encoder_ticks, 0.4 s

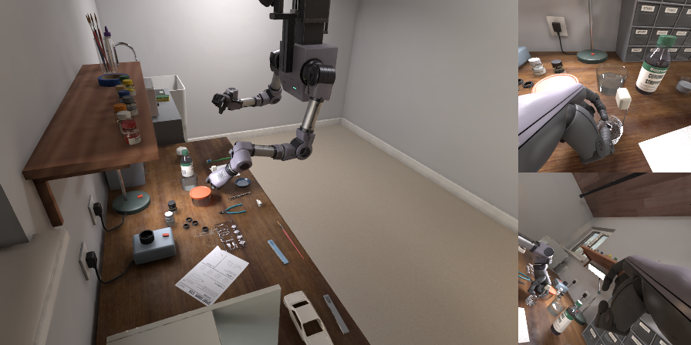R joints -17 37 115 -59 37 87, 419 -189 1012, 57 57 -59, 29 53 80, 8, tips 16 30 108, 22 63 109, 5 43 74, -11 40 66, -27 38 59. L joints 9 2 95 27 -66 19, 540 177 786, 0 -59 -81, -99 -13 10, 5, tips 16 -31 108, 22 -58 110, 5 -45 64, -12 -43 57, -28 -39 52. Torso joints 600. Base. Camera 791 1435 1588, -30 -81 -51, -94 35 0
1860,2467,3352,1380,2468,3039,8,16,30,108,22,63,109,5,43,74,-11,40,66,-27,38,59,2146,2066,3132,2352,1297,2267,5,16,-31,108,22,-58,110,5,-45,64,-12,-43,57,-28,-39,52,600,0,0,2048

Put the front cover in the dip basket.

1860,2468,3351,1381,2468,3040,8,16,30,108,22,63,109,5,43,74,-11,40,66,-27,38,59,2145,2063,3123,2350,1306,2263,0,17,-36,106,22,-53,108,5,-45,64,-12,-43,57,-27,-39,53,600,0,0,2048
